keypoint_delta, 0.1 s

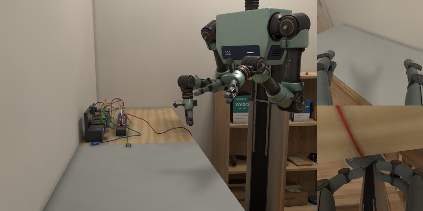R 165 398 1663, 10 100 0, 1 0 100, 21, tips 0 -20 129, 12 18 130, -12 19 131. L 185 158 1099, -75 41 -52, -57 0 82, 126, tips 0 75 145, 12 -74 147, -12 -74 147. Base. Camera 1228, 0 17 99, 100 1 0

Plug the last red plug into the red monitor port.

R497498498499501500497501500t500500500i500499500m500500499 L500500500 B500500500
